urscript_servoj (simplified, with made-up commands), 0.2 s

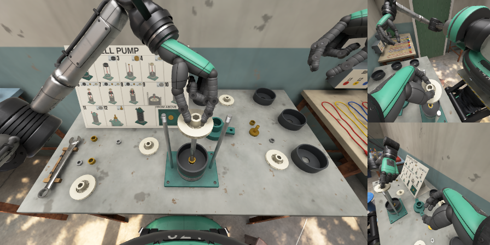R joints 44 81 -12 104 126 -85 1, 401 -294 314, -31 45 -84, 82 57 1, 16, tips 15 31 124, 24 62 125, 7 62 125, -10 40 66, -21 39 59. L joints 70 25 -47 106 113 -95 2, 308 -18 267, -55 2 -83, 2 100 1, 4, tips 16 -37 124, 15 -67 125, 7 -45 62, -10 -43 55, -22 -42 51. Torso joints 264. Base. Head 0 45. Camera 125 0 472, 63 0 -78, 0 -100 0
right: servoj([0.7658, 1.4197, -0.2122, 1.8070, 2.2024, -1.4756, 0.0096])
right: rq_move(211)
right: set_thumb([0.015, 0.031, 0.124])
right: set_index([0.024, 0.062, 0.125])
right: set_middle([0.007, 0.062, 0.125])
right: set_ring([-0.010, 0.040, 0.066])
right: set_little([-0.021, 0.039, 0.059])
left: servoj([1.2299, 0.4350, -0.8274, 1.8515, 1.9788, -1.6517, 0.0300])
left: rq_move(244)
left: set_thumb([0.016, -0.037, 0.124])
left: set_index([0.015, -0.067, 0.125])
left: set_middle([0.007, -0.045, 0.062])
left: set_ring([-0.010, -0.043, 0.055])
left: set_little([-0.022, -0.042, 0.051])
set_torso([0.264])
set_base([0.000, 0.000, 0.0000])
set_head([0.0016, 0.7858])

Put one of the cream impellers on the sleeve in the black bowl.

right: rq_move(212)
right: set_little([-0.021, 0.039, 0.060])
left: servoj([1.2181, 0.4413, -0.8303, 1.8559, 1.9724, -1.6485, 0.0211])
left: rq_move(255)
left: set_thumb([0.017, -0.046, 0.121])
left: set_index([0.016, -0.057, 0.123])
set_base([0.000, 0.000, 0.0002])
set_head([0.0007, 0.7843])
